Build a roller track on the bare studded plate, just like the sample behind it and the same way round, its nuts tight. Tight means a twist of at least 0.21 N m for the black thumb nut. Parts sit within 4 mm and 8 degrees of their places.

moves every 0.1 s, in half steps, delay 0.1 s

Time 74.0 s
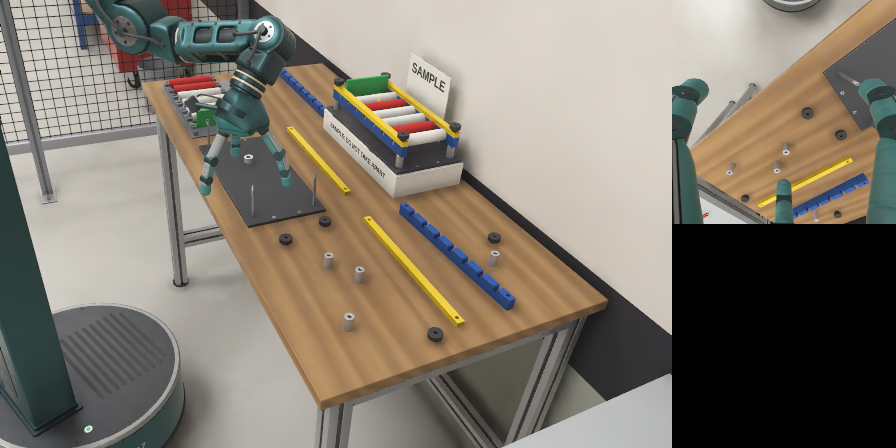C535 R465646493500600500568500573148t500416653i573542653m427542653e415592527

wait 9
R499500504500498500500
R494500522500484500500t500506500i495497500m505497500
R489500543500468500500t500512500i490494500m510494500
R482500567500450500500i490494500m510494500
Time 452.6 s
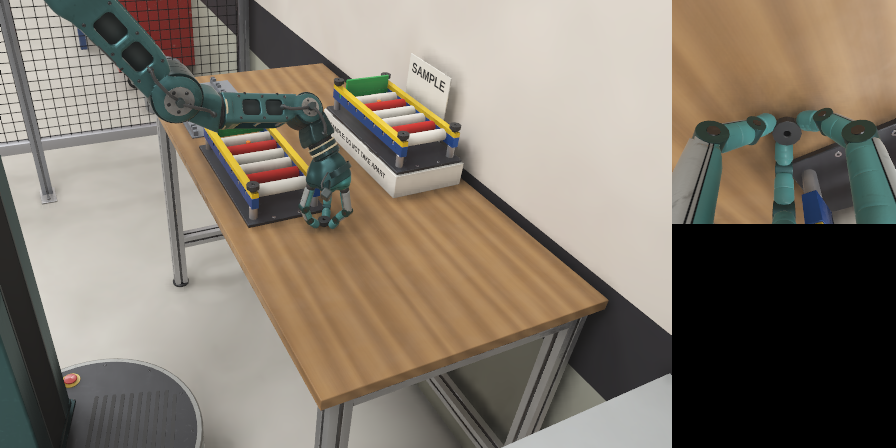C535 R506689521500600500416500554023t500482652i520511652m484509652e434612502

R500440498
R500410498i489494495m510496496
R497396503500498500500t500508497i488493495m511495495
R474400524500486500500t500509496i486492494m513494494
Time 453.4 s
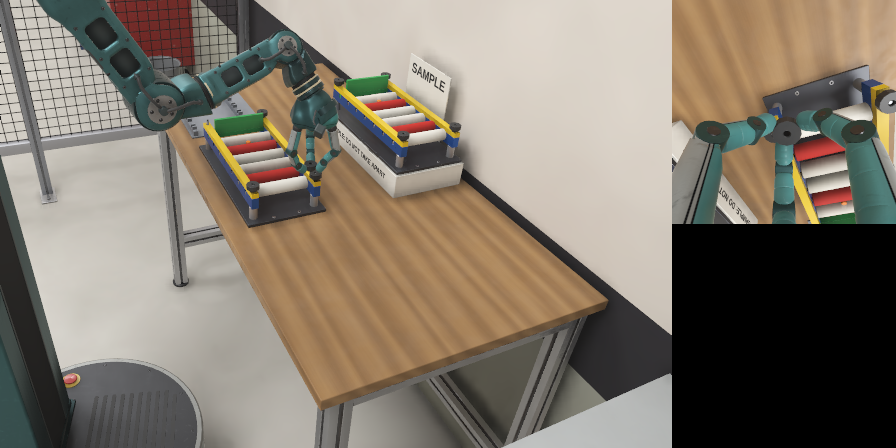C535 R494660532501600500406501533022t500482652i520511652m484509652e426617502

R413498588500448500500m513494494
R412502586500448500500m513494493
R412502586500448502500i486492493m514494494
R413500588500448502500m514494494
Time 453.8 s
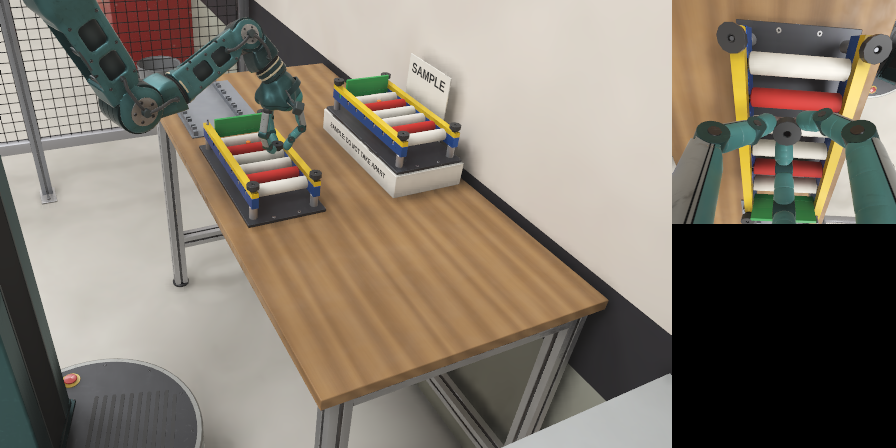C535 R475659551501600500400501495022t500483652i520511652m484509652e415620503

R413500588500448502500m513495494
R413502588500448502500m514495493
R412500586502450502500m514495493
R412500586502450502500m514495493
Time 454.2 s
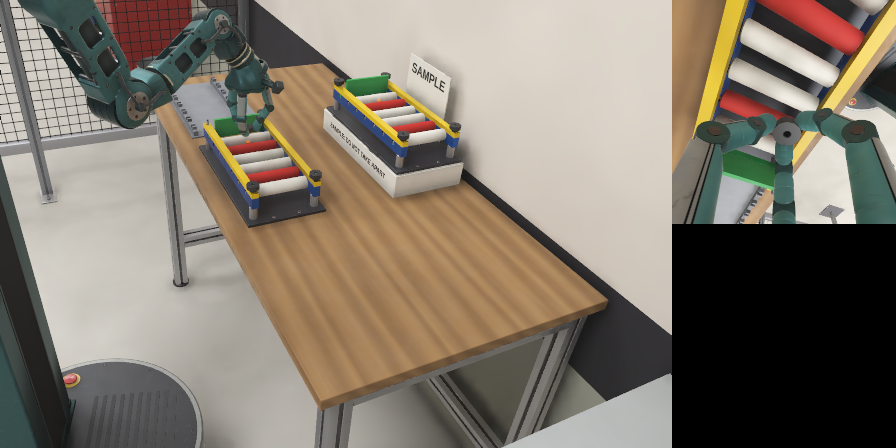C535 R456659570500600499410500457022t500483652i520511652m484509652e409620507

R414500586500450500500m513495493
R416506586500450500500m514495493
R421512580502452502500m513495493
R439524560502464502500m513495493
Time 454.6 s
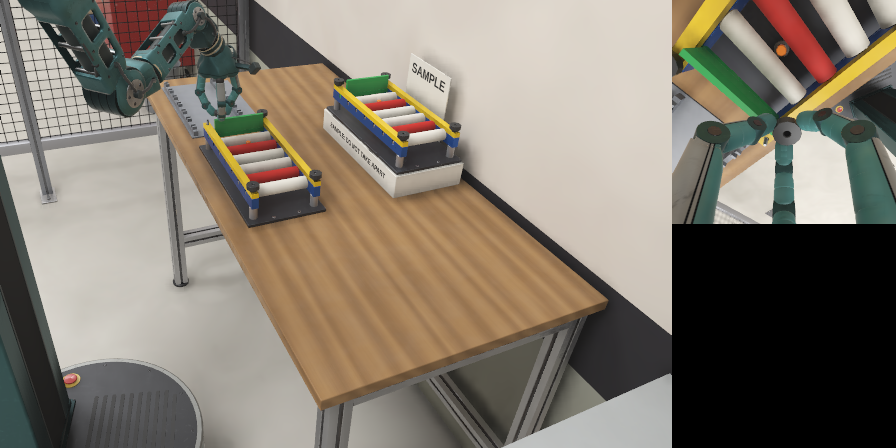C535 R437660588501600499432500427022t500483652i520511652m484509652e405618514

R461532537502478502500m513495494
R481524516502490502500m513495494
R495508505m514495494
R502500500m514495494
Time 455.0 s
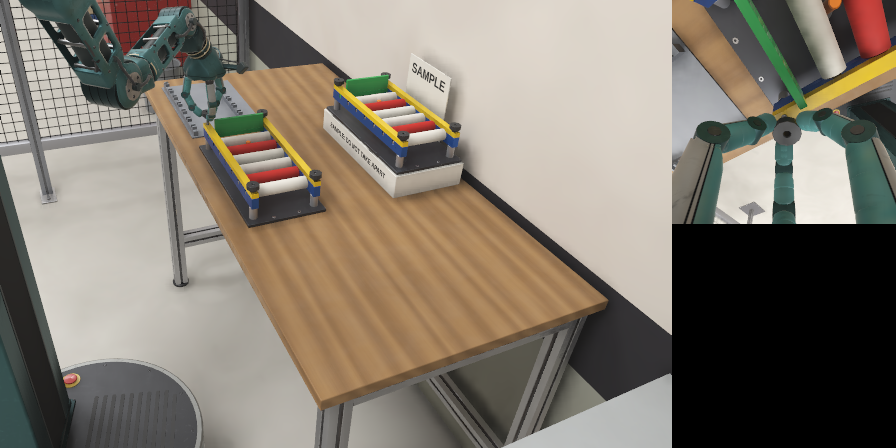C535 R430665596500600500443500418022t500483652i520511652m484509652e403617518

Rm514495494
Rm514495494
Rm514496494
R500500500m514496494
R498502502i485492493m514496494
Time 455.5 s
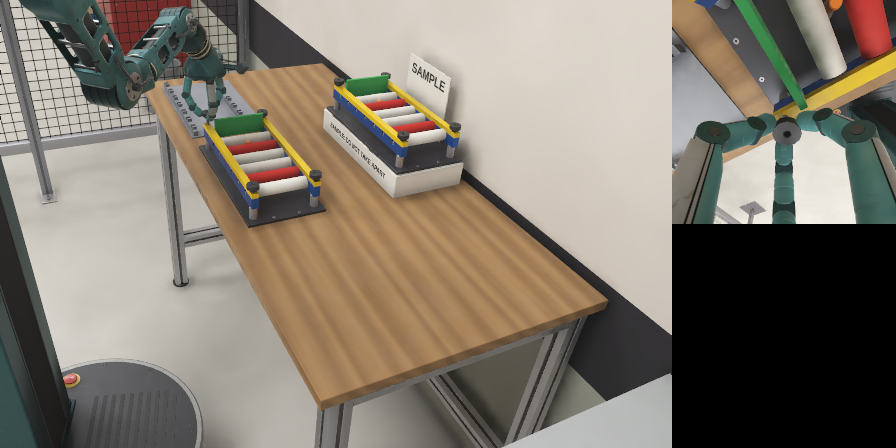C535 R430665596500600500443500418022t500483652i520511652m484509652e403617518

R498504502i485492493m514496494
R500506502i485492493m514496494
R500508500i486492493m514496494
R500508500m514496494
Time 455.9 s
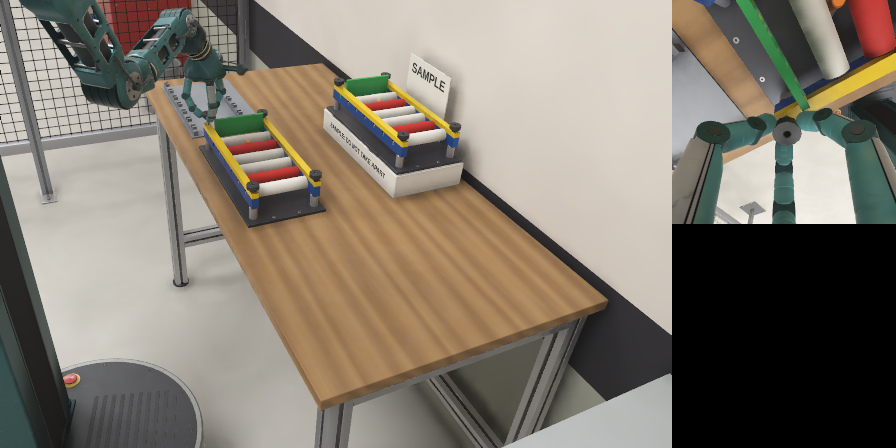C535 R430666596500600500443500418022t500483652i520511652m484509652e403617518

R500508500i485492493m514496494
Ri485492493m514496494
Ri485492493m514496494
Rt501509496i485492493m514496494
Ri485492493m514496494
Ri485492493m514496494
R500504498i485492493m514496494
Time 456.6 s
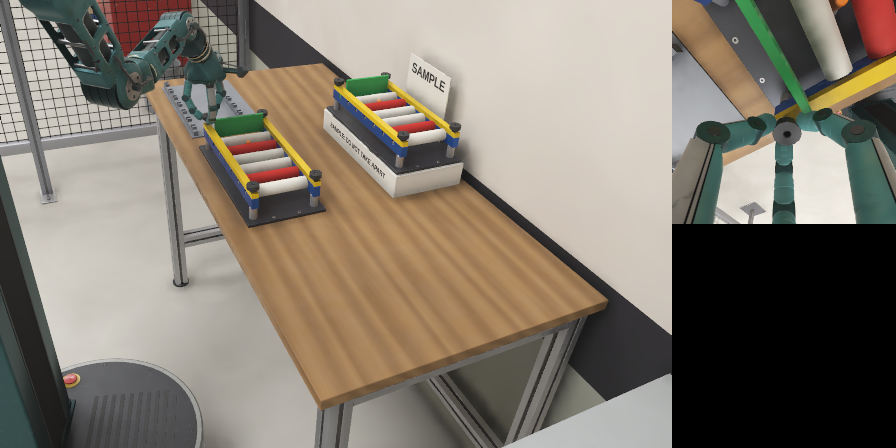C535 R430667596500600500443500418022t500483652i519511652m484509652e403617518

R500508500i485492493m514496494
R500508500m514496494
R500504500500514500500m514496494
R500502498500542500500i485492493m514496494
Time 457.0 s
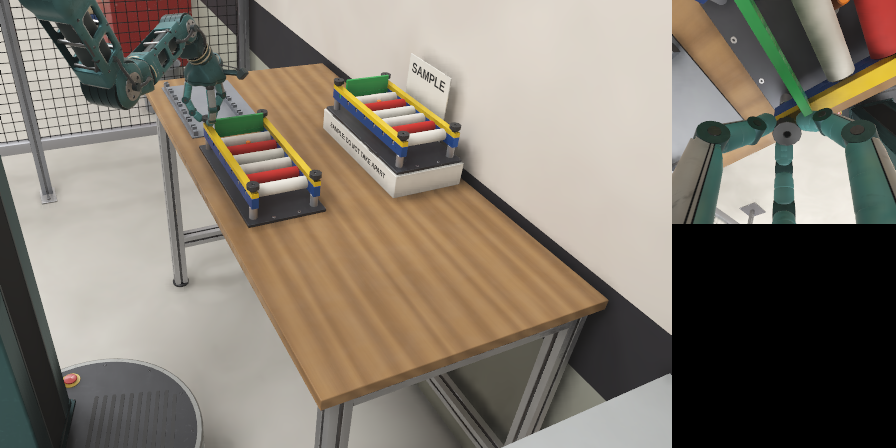C535 R430669596500600500442500419022t500483652i519511652m484509652e403617518

R502500498500562500500i486493493m514496494
R500500498500568500500i485492492m514496493
R500500498500568500500i485492492m514496493
R500498498500568500500i486493493m514496494
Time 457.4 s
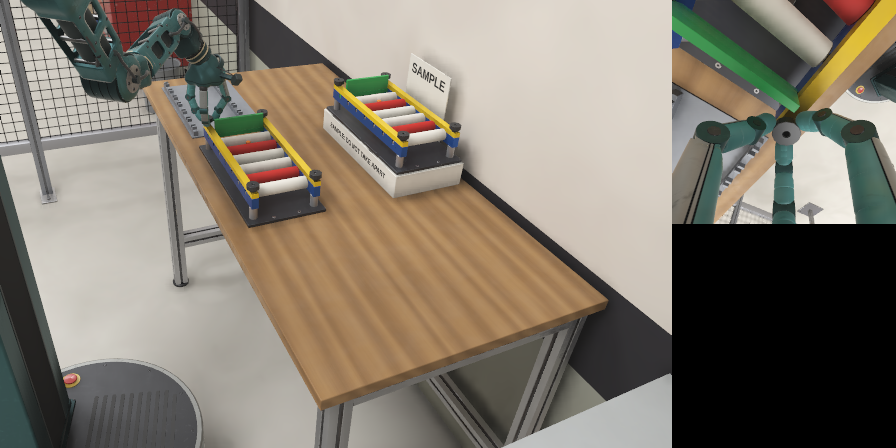C535 R430669596500600501413500451022t500482652i519511652m484509652e401615522

R500498500500554500500i486493493m514496494
R498498500500526500500i486493493m514496494
Rm514496494
Ri486493493m514497494
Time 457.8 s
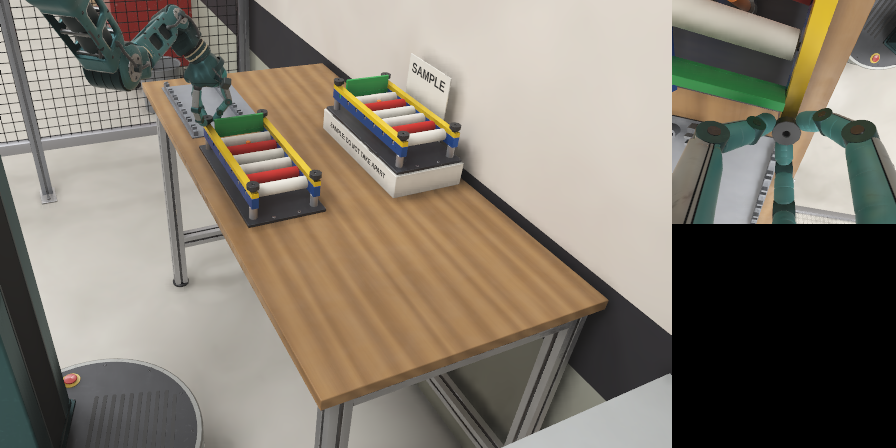C535 R430669596500600501402500480022t500482652i519511652m484509652e401612527

R498498498498500500500i485492493m514497494
Ri485492493m514497494
R498500498500500500500i485492493m514497494
R500498498i485492493m514497494
Ri486493493m514497494
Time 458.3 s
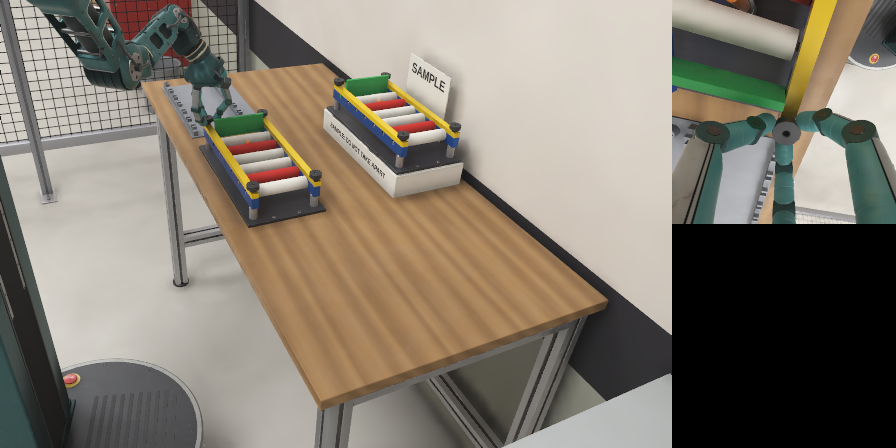C535 R430669596500600500402500480022t500482652i519511652m484509652e401612527

Ri485492493m514497494
Rm514497494
Rt500506498i491495496m508498497
R498500498t500501500i498499500m501500500
Rt500499500i501500500m499500500
Rt500499500i501501500m499501500
Rt500498499i502501499m498501499
Rt500498499i502501499
Rt500491499i507504500m493504500
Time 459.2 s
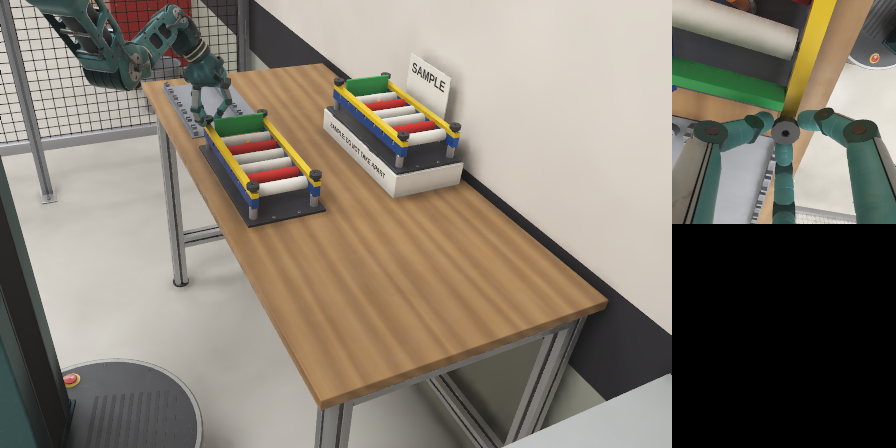C535 R430669596500600501402500480027t500479653i521512652m482510652e401612527

Rt500484500i511506501m489507501
Rt500488500i509505501
Rt500494500i504502500m493504500
hold
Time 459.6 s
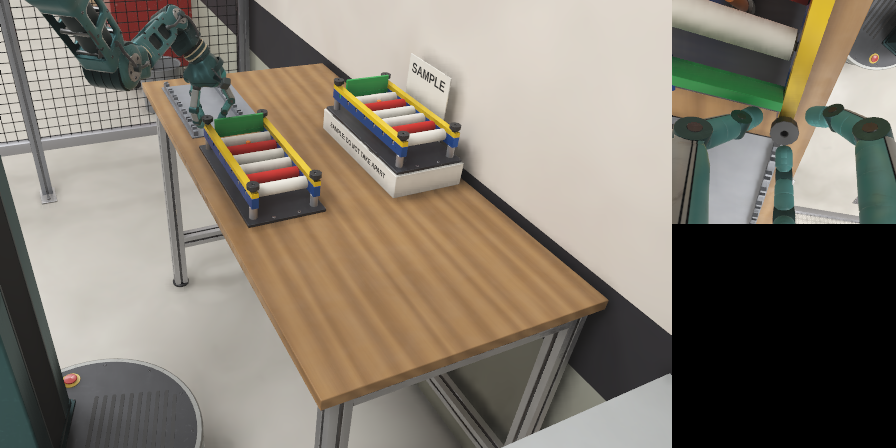C535 R430669596500600500402500480049t500466652i529517652m473515653e401612527

Rt500501500
Ri499500500
hold
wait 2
R511500502
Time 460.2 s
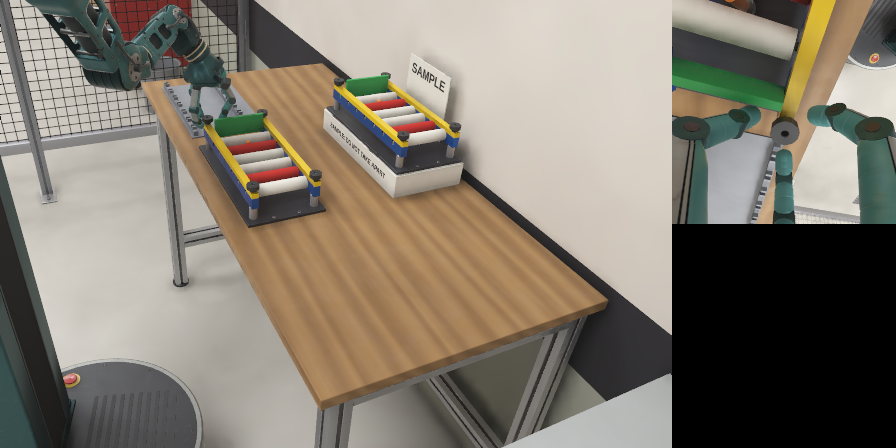C535 R430669596500600500402500480052t500466652i530517652m470517652e401612527

R534500507
R540498516
R512498528
R482500530
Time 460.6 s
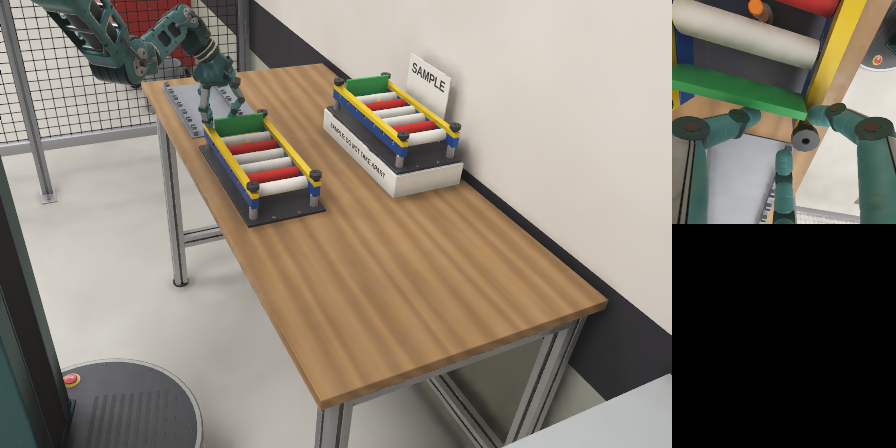C535 R436669598500600500402500480052t500466652i530517652m470517652e403610530

R473500518
R472500514
R476500520i492495499
R480500529i490495499
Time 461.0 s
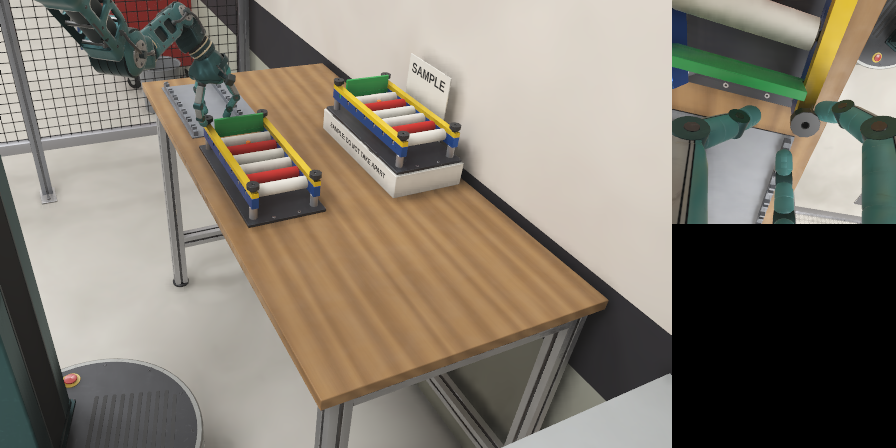C535 R431669601500600500402500480057t500466652i536521653m470517652e402607533

R485500536i489493498
R486500530i487492498
R478498501500500500500i487492497
R481500467i495497499
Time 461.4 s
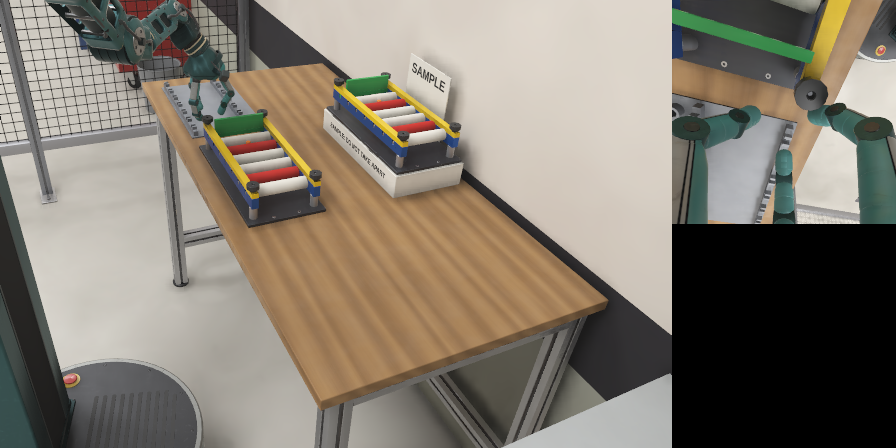C535 R427669607500600500402500480050t500466652i528516652m470517652e401603538

R509500439i502501500
R540500440i505503501
R560500477
R552500515
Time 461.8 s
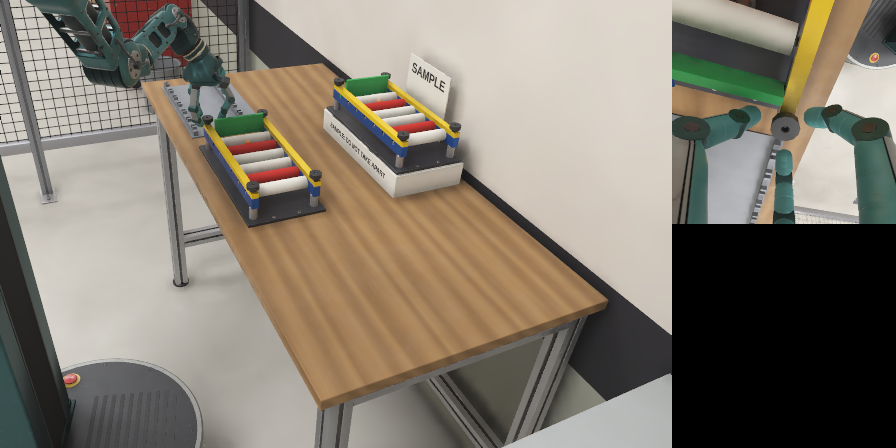C535 R431669596500600500402500480050t500466652i527516652m470517652e401611528

R515502532
R481502527
R471498517
R470498513
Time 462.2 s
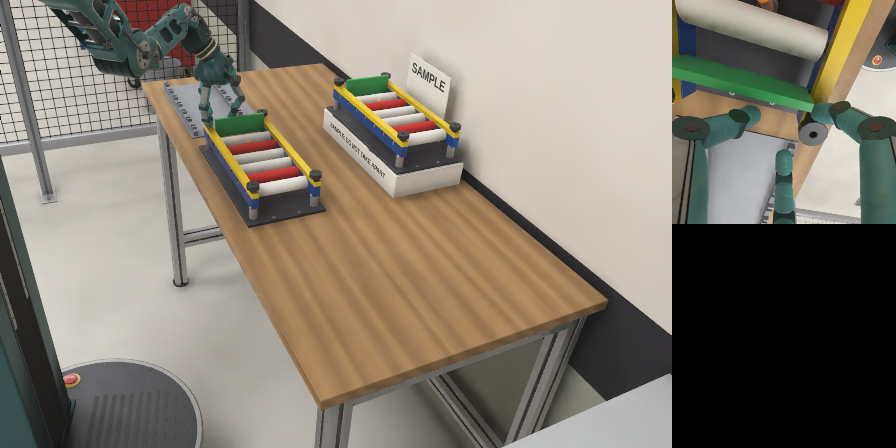C535 R434669600500600499402500480056t500466652i535520653m470517652e403607533

R474500520i492495499
R478500529i491495498
R484500538i489494498
R488500529i487493497
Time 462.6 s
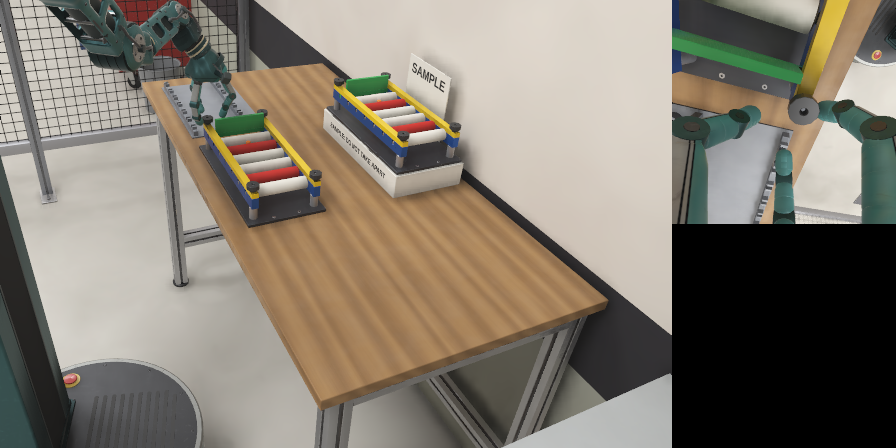C535 R429669604500600499402500480057t500466652i536521654m470517652e401605536

R480500500i487493497
R480500465i496497499
R507500437i503501501
R538498441i505503501
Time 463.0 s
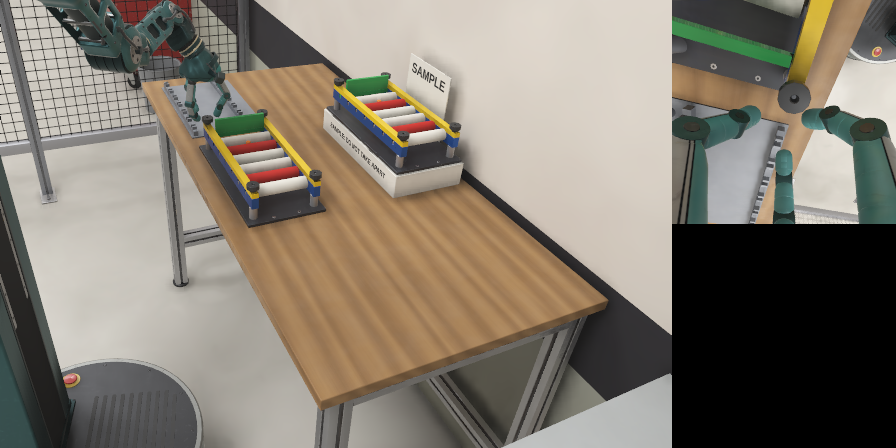C535 R426669602500600500402500480048t500466652i524514651m470517652e399606535

R560500477
R552502515
R515502532
R482500529
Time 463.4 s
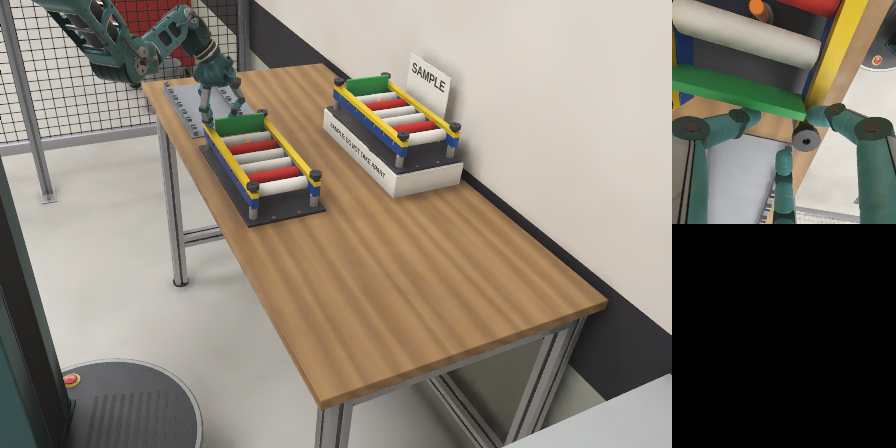C535 R436669599500600500402500480051t500466652i529517652m470517652e404609530

R473498516
R470498513
R474500520i492495499
R478500529i491495499
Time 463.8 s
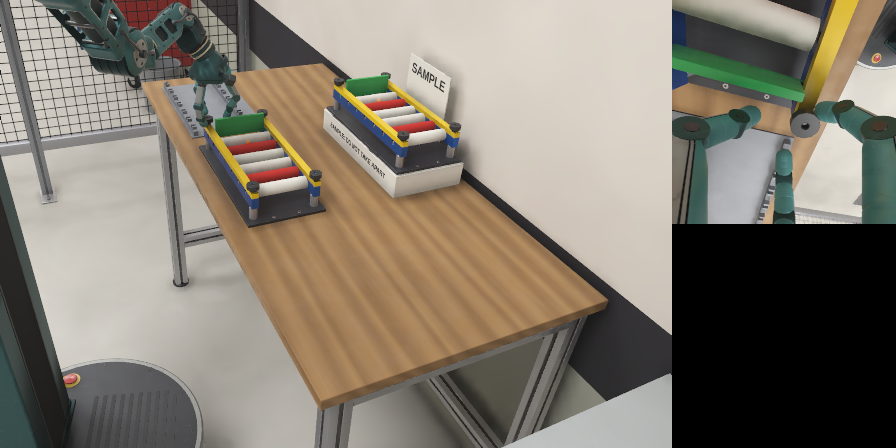C535 R431669601500600499402500480057t500466652i536521653m470517652e402607533

R486500538i489494499
R486500530i487493498
R478498501i487492497
R480500465i494497498
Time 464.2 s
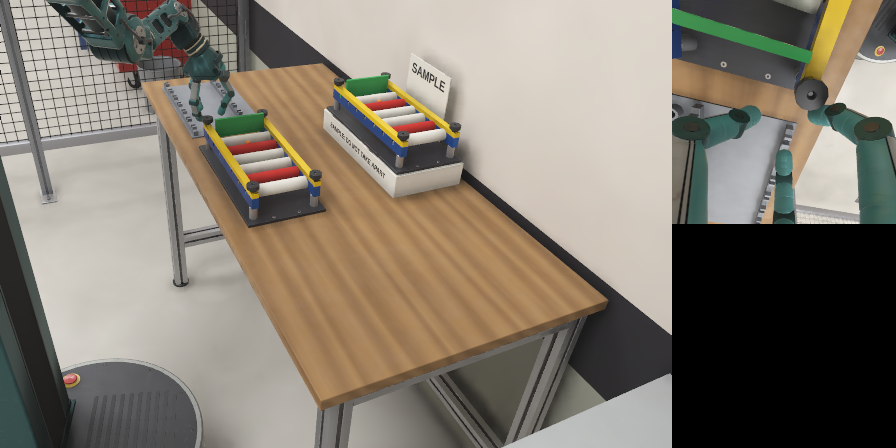C535 R427669607500600500402500480050t500466652i528516652m470517652e401603539

R509500439i502501500
R540500440i505503501
R558500477
R552502515
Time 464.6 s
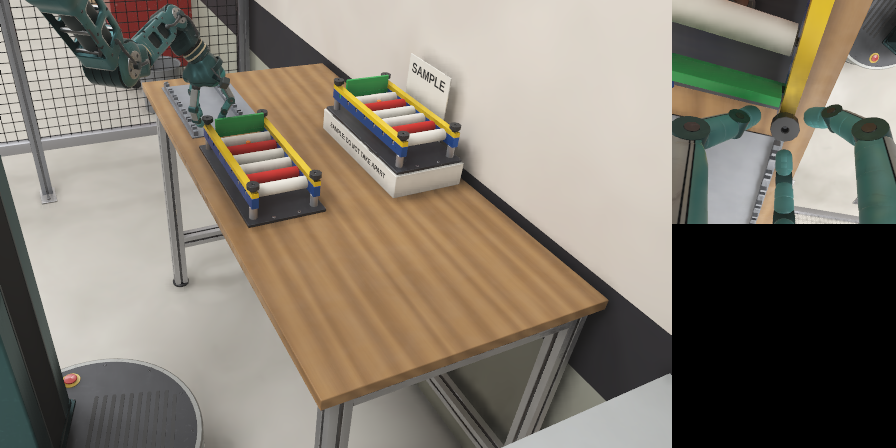C535 R431669596500600500402500480050t500466652i527516652m470517652e401611528

R515502532
R482500529
R473498516
R470498513
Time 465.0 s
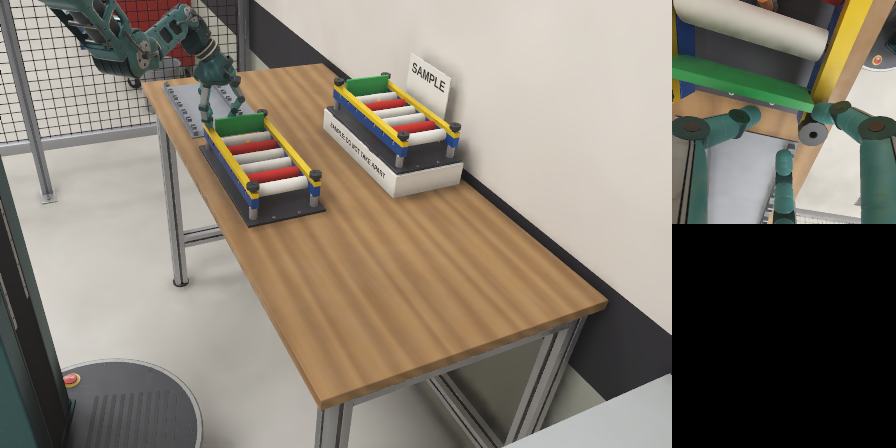C535 R434670600500600499402500480056t500466652i535520653m470517652e403607533

R472500520i492495499
R478500529i491495499
R486500538i489494498
R488500529i487493498
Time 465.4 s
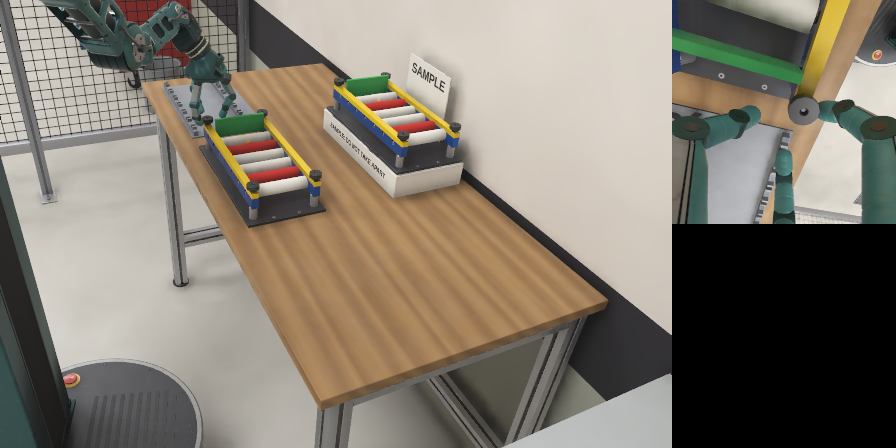C535 R429670604500600499402500480057t500466652i536521654m470517652e401605536

R478498501i487492497
R480500465i495497499
R507500437i502501500
R540500440i505503501
